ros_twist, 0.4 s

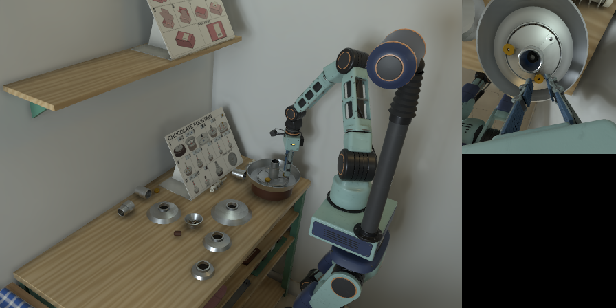R 371 -258 900, 0 0 -100, 52 -86 0, 33. Base. Camera -223 1291 1897, 43 -75 -50, -85 -53 6

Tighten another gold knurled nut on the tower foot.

twist: {linear: {x: 0.002, y: 0.001, z: -0.027}, angular: {x: 0.00, y: 0.01, z: 1.42}}
gripper: {position: 0.033}
cmd_vel: {linear: {x: 0.000, y: 0.000}, angular: {z: 0.000}}
